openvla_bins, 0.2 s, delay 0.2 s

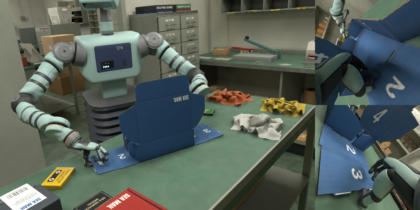R -213 219 974, 34 93 14, 90 -27 -35, 26, tips 9 12 91, 13 65 91, 5 37 63. L 115 129 1118, 19 98 8, 90 -20 38, 0, tips 13 -27 90, 17 -39 88, 5 -40 53. Base. Camera 510, -7 -95 -32

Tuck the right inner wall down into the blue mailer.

127 123 127 137 134 109 75 130 129 128 128 128 128 128 128 128 128 128 128 128 128 128 0 128 128 128 128 128 128 128 128 128 128 128 128
